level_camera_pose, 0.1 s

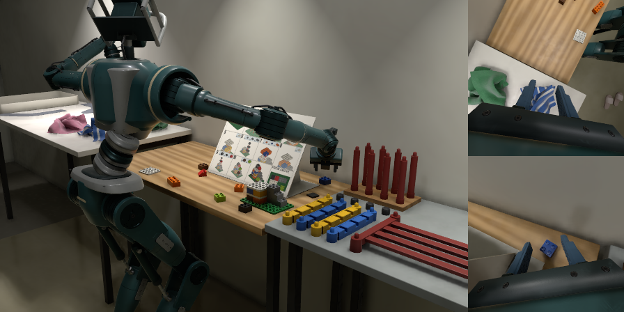R 338 522 1636, 16 69 71, 98 1 -22, 57. L -508 263 2092, 29 94 -18, -54 1 -84, 40. Base. Camera 584, 0 28 96, 100 1 0
R585630659516569571598501478057 L373566773529594482446501416040 B500500500

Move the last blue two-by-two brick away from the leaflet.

R585632659516569571598500478057
